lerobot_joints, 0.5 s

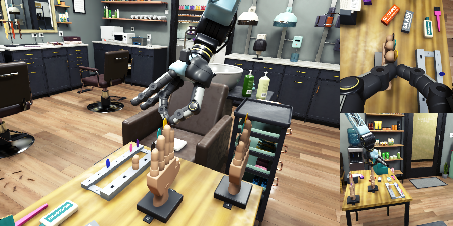R joints -18 39 -45 114 68 71 -68, 659 -10 264, 10 58 -81, 99 0 12, 0, tips 0 -10 175, 30 103 174, 0 9 177, -30 109 170. Torso joints 612. Base. Camera 377 466 493, 48 -80 -37, -85 -53 5
{"j1.pos": -18.0, "j2.pos": 39.2, "j3.pos": -44.5, "j4.pos": 113.6, "j5.pos": 68.0, "j6.pos": 71.0, "j7.pos": -68.5, "grip.pos": 0, "thumb_x.pos": 0.0, "thumb_y.pos": -10.2, "thumb_z.pos": 175.0, "index_x.pos": 30.3, "index_y.pos": 102.6, "index_z.pos": 173.6, "middle_x.pos": 0.0, "middle_y.pos": 9.1, "middle_z.pos": 177.4, "ring_x.pos": -30.3, "ring_y.pos": 108.7, "ring_z.pos": 169.8, "t1.pos": 612.1, "forward.pos": 0.0, "left.pos": 0.0, "turn_left.pos": 0.0}

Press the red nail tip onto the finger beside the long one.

{"j1.pos": -17.4, "j2.pos": 40.3, "j3.pos": -43.6, "j4.pos": 113.8, "j5.pos": 68.9, "j6.pos": 70.3, "j7.pos": -69.5, "grip.pos": 0, "thumb_x.pos": 0.0, "thumb_y.pos": 8.2, "thumb_z.pos": 164.9, "index_x.pos": 30.3, "index_y.pos": 108.6, "index_z.pos": 169.3, "middle_x.pos": 0.0, "middle_y.pos": -21.1, "middle_z.pos": 160.1, "ring_x.pos": -30.3, "ring_y.pos": 108.9, "ring_z.pos": 169.9, "t1.pos": 611.9, "forward.pos": 0.2, "left.pos": 0.0, "turn_left.pos": 0.0}
